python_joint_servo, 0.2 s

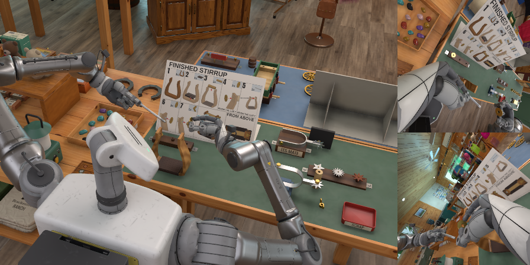R joints 35 38 -19 116 -116 41 -86, 575 -1 283, 0 100 1, 98 0 -17, 9, tips 17 33 123, 18 69 124, 7 48 68, -11 47 60. L joints 104 84 -99 107 148 -46 82, 606 211 283, -18 -96 -20, -54 -7 84, 0, tips 17 -41 133, 17 -63 135, 7 -48 68, -11 -47 60. Torso joints 723. Base. Camera -523 -393 1183, 74 25 -63, 34 -94 3
right.servo_j([0.605, 0.659, -0.327, 2.027, -2.028, 0.718, -1.499])
right.gripper.move(0.009)
right.move_thumb(0.017, 0.033, 0.123)
right.move_index(0.018, 0.069, 0.124)
right.move_middle(0.007, 0.048, 0.068)
right.move_ring(-0.011, 0.047, 0.060)
left.servo_j([1.812, 1.464, -1.733, 1.872, 2.583, -0.799, 1.427])
left.gripper.move(0.000)
left.move_thumb(0.017, -0.041, 0.133)
left.move_index(0.017, -0.063, 0.135)
left.move_middle(0.007, -0.048, 0.068)
left.move_ring(-0.011, -0.047, 0.060)
torso.move(0.723)
base.move(0.000, 0.000, 0.000)

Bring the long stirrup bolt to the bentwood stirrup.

right.servo_j([0.651, 0.564, -0.359, 2.038, -2.176, 0.781, -1.402])
right.gripper.move(0.000)
right.move_thumb(0.016, 0.043, 0.120)
right.move_index(0.020, 0.058, 0.119)
left.servo_j([1.757, 1.531, -1.688, 1.921, 2.637, -0.776, 1.524])
left.move_thumb(0.021, -0.081, 0.111)
left.move_index(0.028, -0.018, 0.106)
left.move_middle(0.007, -0.048, 0.069)
